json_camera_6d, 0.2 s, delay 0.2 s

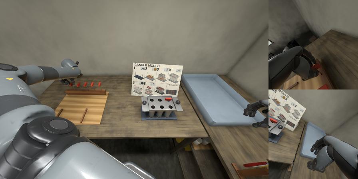R 499 123 375, 1 72 69, 33 -65 68, 34, tips 17 22 123, 26 72 125, 6 72 124, -13 40 66. L -544 -54 768, 0 64 77, 100 1 -1, 20, tips 17 -28 124, 25 -65 125, 6 -65 125, -13 -41 67. Base. Head 27 45. Camera 646, 0 -71 -70
{"right": {"position": [0.499, 0.123, 0.375], "rotation": [-0.943, -0.226, 0.243, 0.332, -0.653, 0.681], "gripper": 0.034, "thumb": [0.017, 0.022, 0.123], "index": [0.026, 0.072, 0.125], "middle": [0.006, 0.072, 0.124], "ring": [-0.013, 0.040, 0.066]}, "left": {"position": [-0.544, -0.054, 0.768], "rotation": [0.014, -0.772, 0.635, 1.000, 0.010, -0.010], "gripper": 0.020, "thumb": [0.017, -0.028, 0.124], "index": [0.025, -0.065, 0.125], "middle": [0.006, -0.065, 0.125], "ring": [-0.013, -0.041, 0.067]}, "base": [0.000, 0.000, 0.000], "head": [0.473, 0.779]}

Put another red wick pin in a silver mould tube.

{"right": {"position": [0.499, 0.123, 0.375], "rotation": [-0.943, -0.226, 0.243, 0.332, -0.653, 0.681], "gripper": 0.034, "thumb": [0.017, 0.021, 0.123], "index": [0.026, 0.072, 0.125], "middle": [0.006, 0.072, 0.124], "ring": [-0.013, 0.040, 0.066]}, "left": {"position": [-0.544, -0.055, 0.768], "rotation": [0.014, -0.773, 0.635, 1.000, 0.010, -0.010], "gripper": 0.000, "thumb": [0.017, -0.038, 0.124], "index": [0.024, -0.054, 0.125], "middle": [0.006, -0.056, 0.125], "ring": [-0.013, -0.041, 0.067]}, "base": [0.000, 0.000, 0.000], "head": [0.472, 0.779]}
